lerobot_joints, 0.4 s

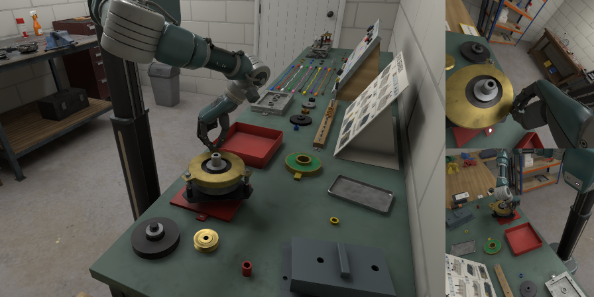R joints 88 44 -113 107 101 -98 -149, 380 -198 121, -1 1 -100, -85 -52 0, 6, tips 16 36 124, 24 57 126, 7 57 125, -10 43 56, -22 42 50. Torso joints 825. Base. Camera 713 -848 534, -37 78 -51, 91 42 -2
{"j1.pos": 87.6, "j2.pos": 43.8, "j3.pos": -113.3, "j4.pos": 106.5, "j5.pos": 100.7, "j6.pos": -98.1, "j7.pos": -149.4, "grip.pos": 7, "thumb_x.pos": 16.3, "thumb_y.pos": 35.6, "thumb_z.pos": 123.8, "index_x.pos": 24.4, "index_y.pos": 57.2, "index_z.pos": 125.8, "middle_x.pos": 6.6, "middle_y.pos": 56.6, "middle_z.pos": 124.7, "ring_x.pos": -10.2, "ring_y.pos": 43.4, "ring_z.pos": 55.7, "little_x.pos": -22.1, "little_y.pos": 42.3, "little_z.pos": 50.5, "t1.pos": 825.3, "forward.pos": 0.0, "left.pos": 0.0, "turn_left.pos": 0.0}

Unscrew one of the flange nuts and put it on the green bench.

{"j1.pos": 90.2, "j2.pos": 42.1, "j3.pos": -115.9, "j4.pos": 109.5, "j5.pos": 97.4, "j6.pos": -99.1, "j7.pos": -154.6, "grip.pos": 15, "thumb_x.pos": 14.7, "thumb_y.pos": 30.6, "thumb_z.pos": 124.1, "index_x.pos": 23.5, "index_y.pos": 61.6, "index_z.pos": 125.4, "middle_x.pos": 6.6, "middle_y.pos": 61.7, "middle_z.pos": 124.7, "ring_x.pos": -10.3, "ring_y.pos": 43.7, "ring_z.pos": 55.5, "little_x.pos": -21.5, "little_y.pos": 41.8, "little_z.pos": 50.9, "t1.pos": 820.6, "forward.pos": 0.0, "left.pos": 0.0, "turn_left.pos": 0.0}
